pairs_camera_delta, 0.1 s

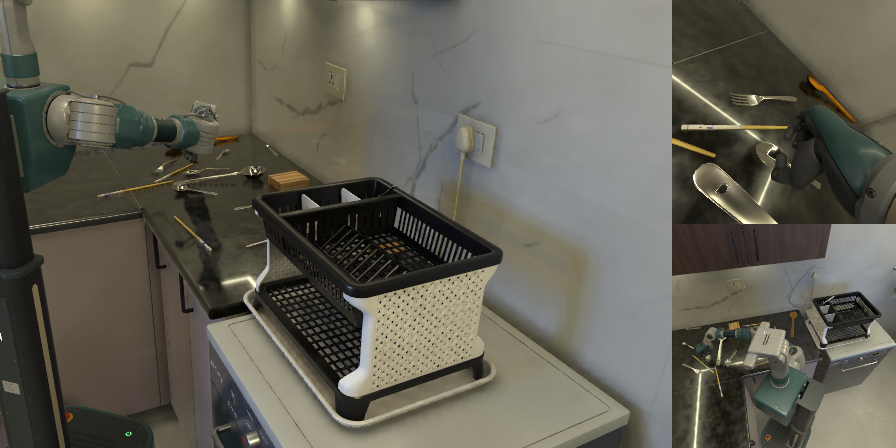R -502 -213 2175, -4 91 42, -55 -37 75, 13, tips 17 27 106, 17 65 108, 6 44 74, -10 40 66, -21 39 60. Base. Camera 761, 4 -91 -41

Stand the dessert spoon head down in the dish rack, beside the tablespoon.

position x=+1 y=+1 z=+2 rotation rx=-0.1 ry=+0.0 rz=+0.1 grip=-3 thumb thumb_x=+0 thumb_y=+2 thumb_z=-1 index index_x=+0 index_y=-2 index_z=-1 middle middle_x=+0 middle_y=+0 middle_z=-1 ring ring_x=+0 ring_y=+0 ring_z=-1 little little_x=+0 little_y=+0 little_z=-1 | base forward=+22 left=-24 turn_left=+0.0
